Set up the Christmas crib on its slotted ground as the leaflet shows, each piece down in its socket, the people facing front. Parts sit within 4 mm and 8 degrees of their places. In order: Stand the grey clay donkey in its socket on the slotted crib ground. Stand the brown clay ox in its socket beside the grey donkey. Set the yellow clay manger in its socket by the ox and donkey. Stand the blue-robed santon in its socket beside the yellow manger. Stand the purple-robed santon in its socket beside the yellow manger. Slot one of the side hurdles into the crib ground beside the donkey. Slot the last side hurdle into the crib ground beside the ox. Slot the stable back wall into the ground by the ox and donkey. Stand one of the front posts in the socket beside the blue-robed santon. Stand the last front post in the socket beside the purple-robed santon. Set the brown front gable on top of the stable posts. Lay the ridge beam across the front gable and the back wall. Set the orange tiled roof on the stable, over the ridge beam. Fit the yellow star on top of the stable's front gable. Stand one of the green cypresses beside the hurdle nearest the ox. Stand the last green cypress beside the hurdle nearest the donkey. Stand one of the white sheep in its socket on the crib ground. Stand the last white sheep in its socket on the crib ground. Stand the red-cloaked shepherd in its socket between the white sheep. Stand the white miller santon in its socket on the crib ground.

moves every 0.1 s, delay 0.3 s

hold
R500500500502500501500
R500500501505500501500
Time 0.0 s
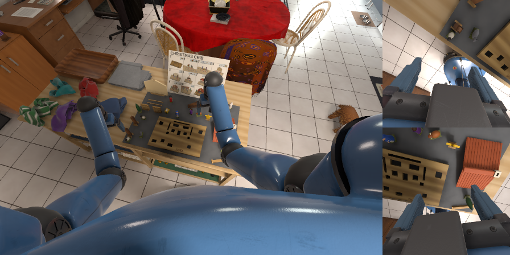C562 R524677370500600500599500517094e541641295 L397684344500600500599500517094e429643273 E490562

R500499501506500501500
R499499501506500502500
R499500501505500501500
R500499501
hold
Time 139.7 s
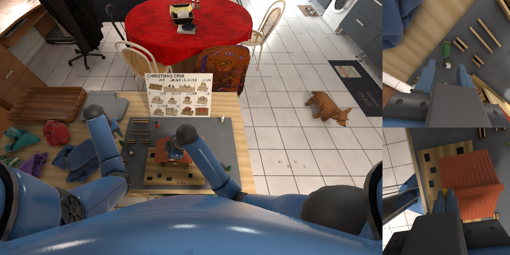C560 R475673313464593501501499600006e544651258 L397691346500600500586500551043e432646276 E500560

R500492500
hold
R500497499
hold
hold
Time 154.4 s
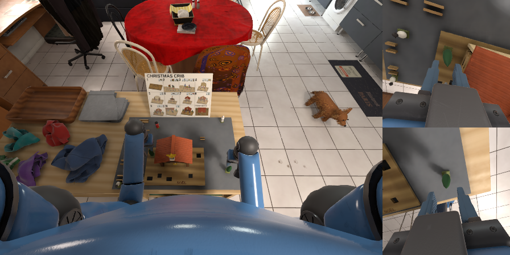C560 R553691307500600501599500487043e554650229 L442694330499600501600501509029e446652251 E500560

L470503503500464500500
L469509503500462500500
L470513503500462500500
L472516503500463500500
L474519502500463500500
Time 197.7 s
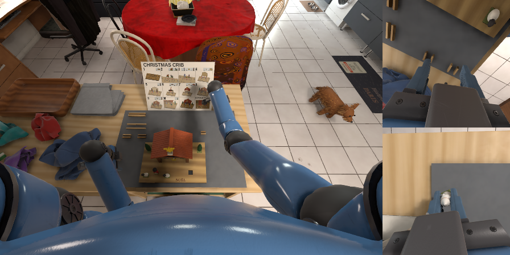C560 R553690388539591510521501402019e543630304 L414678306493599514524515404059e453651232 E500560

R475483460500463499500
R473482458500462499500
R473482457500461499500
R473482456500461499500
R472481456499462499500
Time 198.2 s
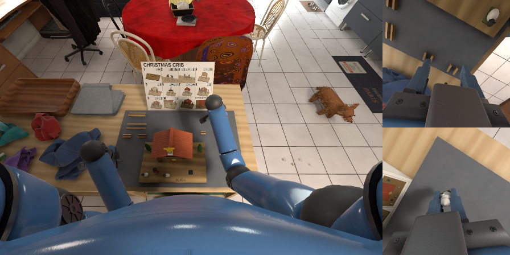C560 R541682370528591531572502431019e545646276 L414679306493599514524515404059e453651233 E500560

R472481456499462499500
R472482455500461500500
R472482454500461500500
R472482454499461500500
R472482454500461500500
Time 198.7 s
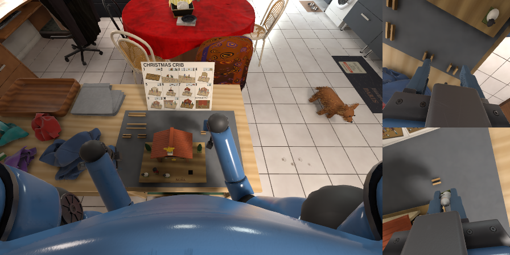C560 R527672349505590542599500490019e551652253 L414679306493599514524515404059e453651233 E500560

R472482453500461500500
R472484453501461500500
R474487454503462500500
R479496461502469500500
R485506471499477500500
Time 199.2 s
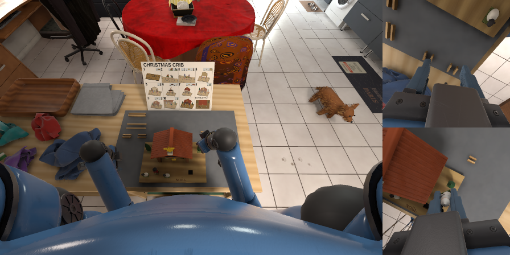C560 R511661321473590533576499565019e556652241 L414679306493599514524515404059e453651233 E500560

R489515479498483500500
R492523485498488499500
R495535491498493499500
R498546495499496499500
R499549497
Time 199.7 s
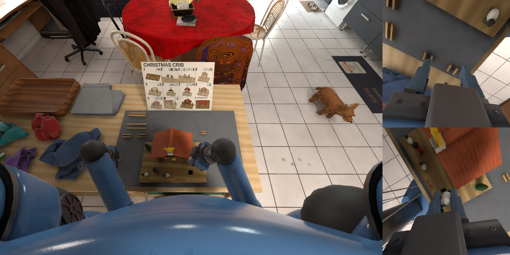C560 R500661302460590517533497594019e560651235 L414679306493599514524515404059e453651233 E500560

R500547499
R501538500500500500500
R501528500499500499500
R501515500
hold
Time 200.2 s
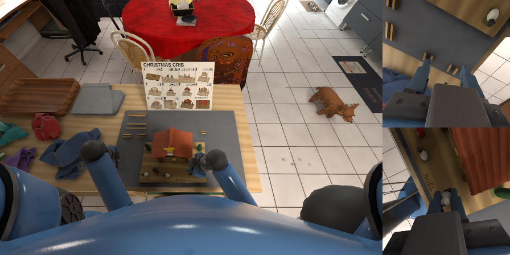C560 R498685299460591512526498597019e566649228 L414679306493599514524515404059e453651233 E500560

hold
R500500499
hold
R500501500
R500503501499500500500
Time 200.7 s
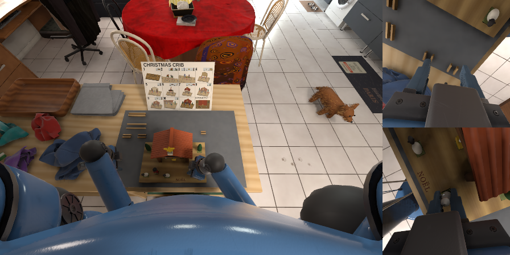C560 R499692299461591511525499597019e566649227 L414679306493599514524515404059e453651233 E500560

R499505501
R499505500
R500505500
R501505500
R501505500
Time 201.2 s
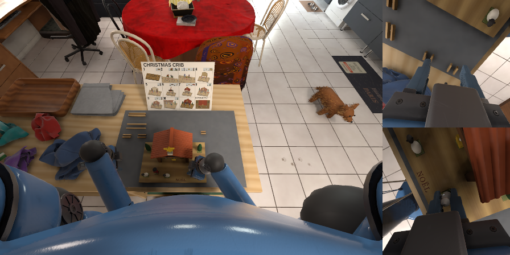C560 R499694299461591510526500597019e566649227 L414679306493599514524515404059e453651233 E500560

R500505500
R500504500
hold
R500502500
hold
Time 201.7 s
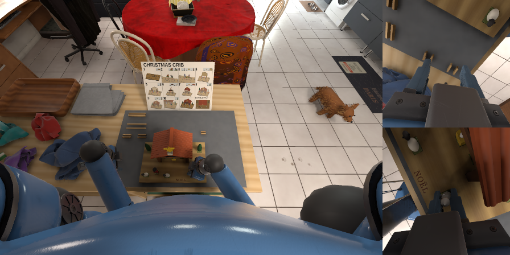C560 R499697299461591510526500597019e566649227 L414679306493599514524515404059e453651233 E500560

hold
R500502500500500500510
R500502500500500500508
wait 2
R500495500
R500484499
R500472500500501500500
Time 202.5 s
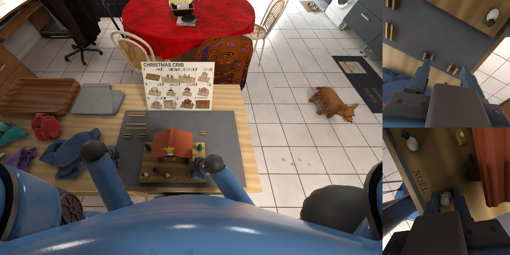C560 R499697299461591511526500597029e566649227 L414679306493599514524515404059e453651233 E500560

R500461500501502500500
R500457501500509500533
R501462502496523498500
R501466502494533497500
R501467502493537498500
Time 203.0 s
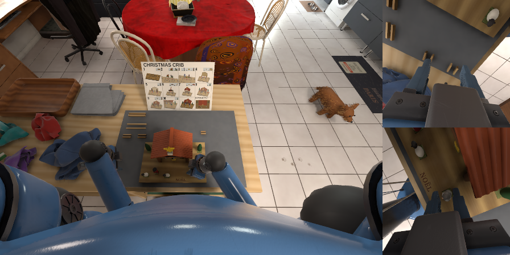C560 R499686299461591512527499596027e566649228 L414679306493599514523515404059e453651233 E500560

R501472501494533500500
R501483500495525500500
R501493500496516500500
R501499500497508500500
R501501500499503500500
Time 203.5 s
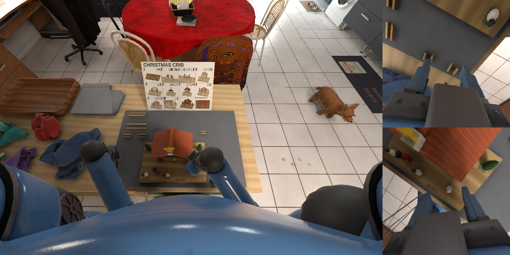C560 R499667300473594522574506566060e563651236 L414679306493599514524515404059e453651233 E500560

R500502500499502500500
hold
R500501500500501500500
R500502500500502500500
R500502500499502500500
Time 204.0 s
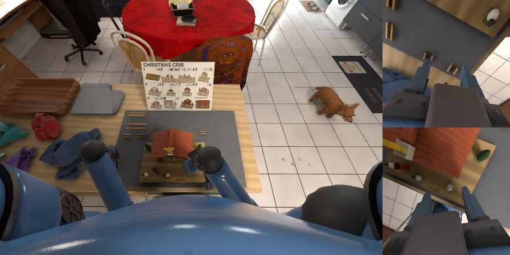C560 R500665300477595522585509553060e561651238 L414679306493599514523515404059e453651233 E500560

R501503500498503499500
R501506499496506497500
R501506499495507497500
hold
hold
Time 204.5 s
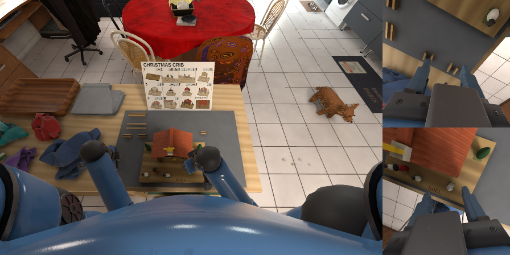C560 R500667300478595521587509549060e561651238 L414679306493599514524515404059e453651233 E500560

R500500499
hold
R505501500500500499500
R515504500
R527506500499500497500
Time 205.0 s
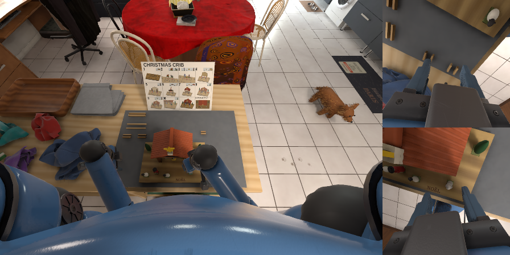C560 R500668300482597518590509543060e559652240 L414679306493599514524515404059e453651233 E500560

R537508500499500496500
R543510500499501496500
R547511500499501495500
R546510500499500494500
R542509500500500495500
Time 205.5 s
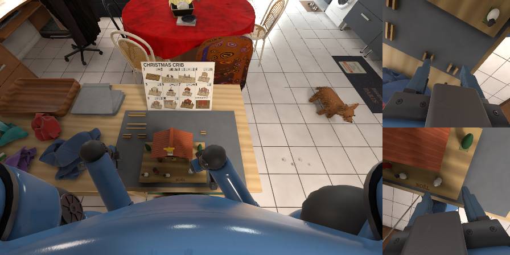C560 R511671300486597517590506543060e563651233 L414679306493599514524515404059e453651233 E500560

R536508500500501495500
R528506500
R518504501500500497500
R508502500
hold
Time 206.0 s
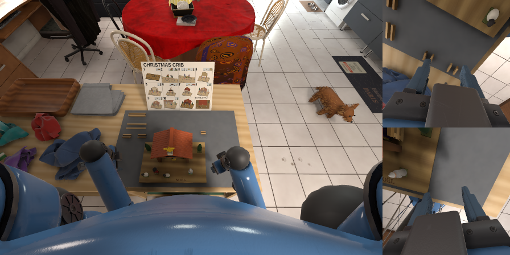C560 R535676299494599515591499542060e562648220 L414679306493599514524515404059e453651233 E500560

R500499500500500500500
hold
hold
hold
hold
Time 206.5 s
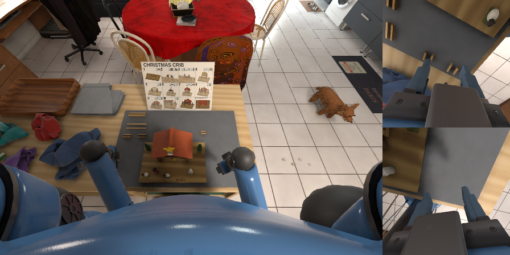C560 R539677299496599515591497542060e561647218 L414679306493599514524515404059e453651233 E500560

hold
hold
R500500500
hold
hold
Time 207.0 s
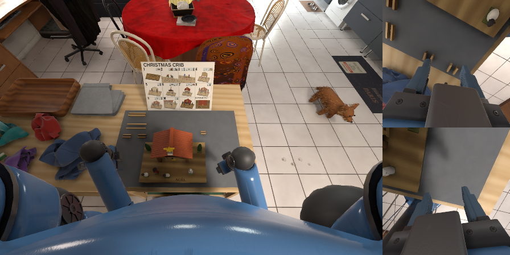C560 R539677299496599515591497542060e561647218 L414679306493599514523515404059e453651233 E500560

hold
R500500500
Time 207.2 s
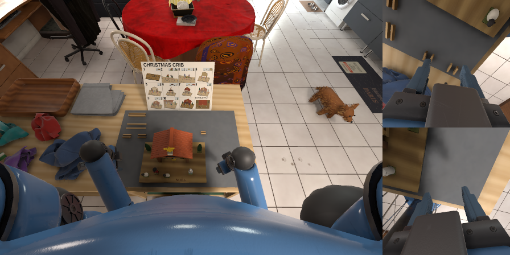C560 R539677299496599515591497542060e561647218 L414679306493599514524515404059e453651233 E500560

done
